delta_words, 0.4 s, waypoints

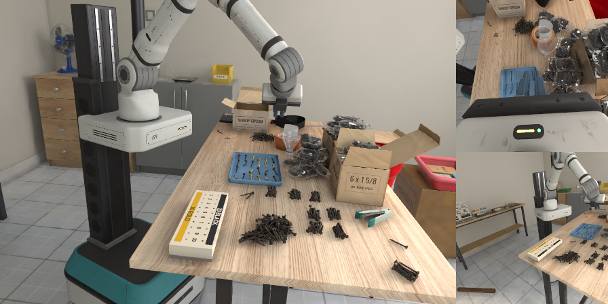R 168 223 1033, 8 70 70, 99 -1 -11, 9. Base. Camera 412, 1 33 94, 100 -4 0

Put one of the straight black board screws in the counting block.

R down 100 open 1 B500500500
